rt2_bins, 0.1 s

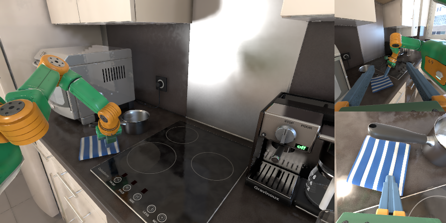R 358 -252 26, 49 25 -83, 43 -90 -1, 0. L 343 108 306, -11 -99 -7, -99 10 6, 80. Camera -279 -457 457, 91 -5 -41, -5 -100 0

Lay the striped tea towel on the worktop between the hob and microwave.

0 131 132 128 128 128 132 255 128 128 128 128 128 128 0
